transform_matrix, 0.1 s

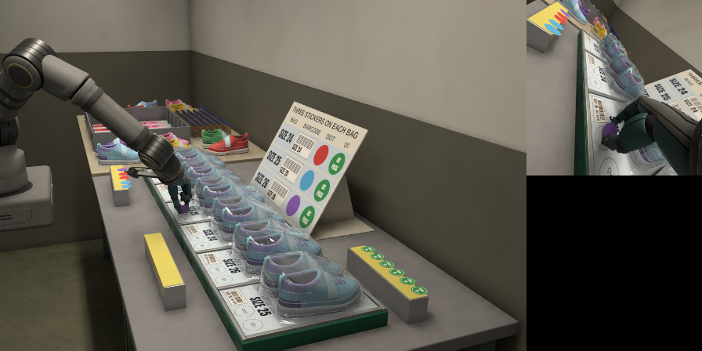R 484 -140 16, 6 6 -100, 68 73 8, 7, tips 13 30 105, 12 63 105, 5 36 60. Base. Camera 221 -1393 505, 35 89 -30, 93 -36 1
matrix: -0.735 0.676 0.059 0.484 0.678 0.732 0.059 -0.140 -0.003 0.083 -0.997 0.016; gripper: 0.007; thumb: 0.013 0.030 0.105; index: 0.012 0.063 0.105; middle: 0.005 0.036 0.060
base: 0.000 0.000 0.000

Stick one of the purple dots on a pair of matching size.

matrix: -0.735 0.678 0.009 0.485 0.678 0.735 0.008 -0.140 -0.001 0.012 -1.000 0.017; index: 0.012 0.064 0.106; middle: 0.005 0.036 0.061
